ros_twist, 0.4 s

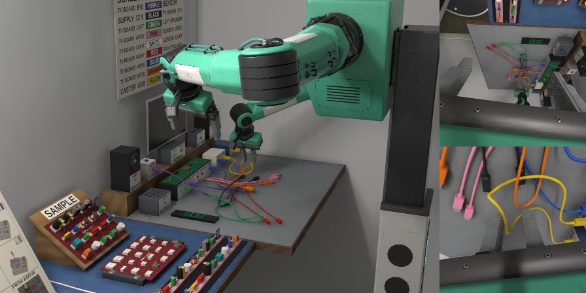R 484 -453 73, -1 -43 -90, 100 -1 -1, 26. L 377 306 389, 3 -51 -86, 99 -10 10, 110. Base. Camera -227 1705 803, 34 -89 -29, -93 -36 1

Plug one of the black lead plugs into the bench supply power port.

right_twist: {linear: {x: 0.039, y: 0.080, z: -0.023}, angular: {x: -0.16, y: -0.02, z: 0.31}}
right_gripper: {position: 0.026}
left_twist: {linear: {x: 0.000, y: 0.001, z: 0.000}, angular: {x: 0.00, y: 0.00, z: 0.00}}
left_gripper: {position: 0.110}
cmd_vel: {linear: {x: 0.000, y: 0.000}, angular: {z: 0.000}}
